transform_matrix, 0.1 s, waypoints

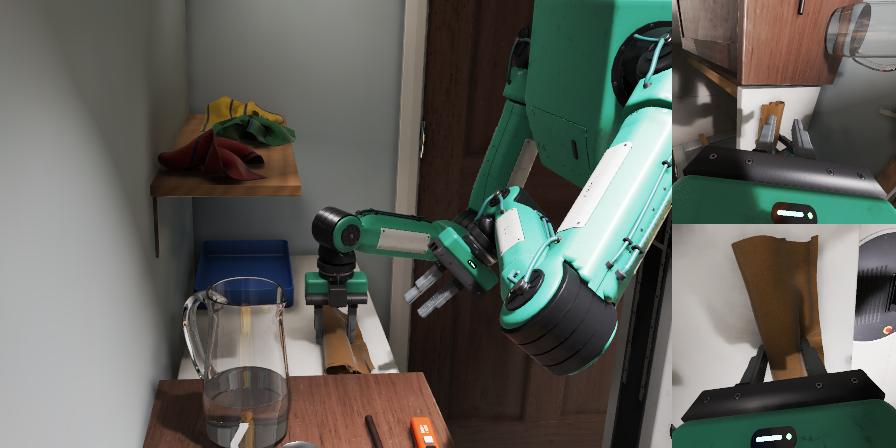R 502 -63 14, 0 0 -100, -100 1 0, 47. L 385 97 148, 71 -1 -70, 70 1 71, 24. Base. Camera 639 1175 618, -10 -95 -30, -99 10 2
right matrix: -0.006 -1.000 -0.001 0.502 -1.000 0.006 0.001 -0.063 -0.001 0.001 -1.000 0.014; gripper: 0.047
left matrix: -0.002 0.704 0.711 0.385 1.000 0.009 -0.006 0.097 -0.011 0.710 -0.704 0.148; gripper: 0.024
base: 0.000 0.000 0.000

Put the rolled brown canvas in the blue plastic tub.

right matrix: -0.006 -1.000 0.000 0.502 -1.000 0.006 -0.002 -0.062 0.002 0.000 -1.000 0.014; gripper: 0.038
base: 0.001 0.000 0.000
